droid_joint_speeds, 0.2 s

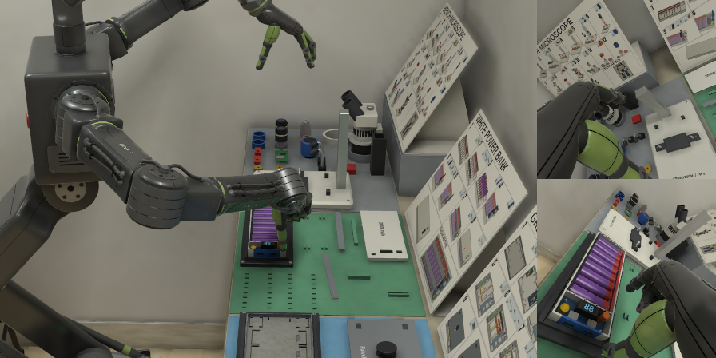R joints 81 71 -97 104 128 -43 -64, 437 -226 848, 8 20 -98, 26 94 22, 51, tips 15 2 124, 15 91 127, 7 44 75, -10 40 66, -21 39 59. L joints 113 28 -81 101 78 -95 71, 490 67 1117, 0 0 -100, -100 0 0, 96, tips 15 12 123, 21 -106 124, 4 -106 125, -13 -107 122, -28 -104 102. Torso joints 353. Base. Camera 112 -1842 1743, 16 89 -43, 98 -17 1

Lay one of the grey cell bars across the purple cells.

[0.16, -0.11, -0.19, 0.13, -0.61, 0.51, 1.01, 0.58, 0.001, 0.033, -0.044, 0.000, -0.021, -0.027, 0.000, 0.000, 0.000, 0.000, 0.000, 0.000, 0.000, 0.000, 0.000, 0.00, 0.00, 0.00, 0.00, 0.00, 0.00, 0.00, 0.00, 0.000, 0.000, 0.000, 0.000, 0.000, 0.000, 0.000, 0.000, 0.000, 0.000, 0.000, 0.000, 0.000, 0.000, 0.000, 0.000, 0.000, 0.000, 0.00]
